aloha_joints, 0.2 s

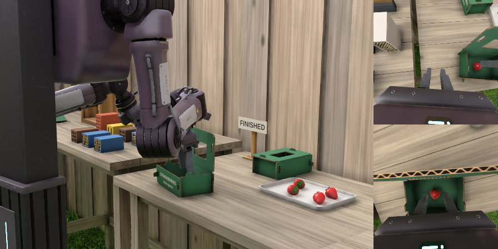R joints -2 7 -23 106 -58 -90 105, 394 -63 70, 21 -1 -98, -37 -92 -8, 39. L joints -22 -9 1 125 -23 -74 -5, 425 138 131, 46 -20 -87, -40 -92 0, 22. Torso joints 815. Base. Camera -759 -1068 480, 74 65 -18, 66 -75 0
[-0.387, -0.163, 0.010, 2.177, -0.407, -1.299, -0.095, 0.20, -0.035, 0.116, -0.402, 1.847, -1.018, -1.572, 1.826, 0.35, 0.815, 0.000, 0.000, 0.000]

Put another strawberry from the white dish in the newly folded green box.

[-0.385, -0.160, 0.009, 2.174, -0.405, -1.299, -0.094, 0.20, -0.067, 0.102, -0.395, 1.906, -0.913, -1.619, 1.707, 0.35, 0.815, 0.000, 0.000, 0.000]
